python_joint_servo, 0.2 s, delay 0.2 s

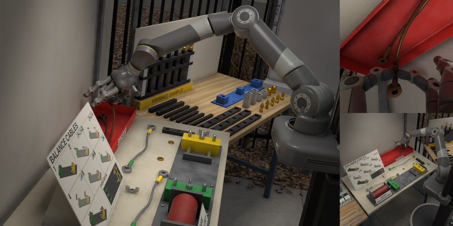R joints 45 55 41 80 -66 38 -37, 805 -258 952, 49 -13 -86, 66 71 26, 5, tips 0 -17 158, 30 95 176, 0 11 160, -30 95 176. Torso joints 776. Camera 548 1756 1751, 0 -93 -38, -99 -5 13
arm.servo_j([0.786, 0.955, 0.720, 1.390, -1.144, 0.655, -0.649])
arm.gripper.move(0.005)
arm.move_thumb(0.000, -0.017, 0.158)
arm.move_index(0.030, 0.095, 0.176)
arm.move_middle(0.000, 0.011, 0.160)
arm.move_ring(-0.030, 0.095, 0.176)
torso.move(0.776)

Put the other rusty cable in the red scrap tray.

arm.servo_j([0.900, 1.199, 0.887, 1.188, -0.972, 0.837, -1.114])
arm.gripper.move(0.000)
arm.move_thumb(0.000, -0.005, 0.150)
arm.move_middle(0.000, -0.009, 0.147)
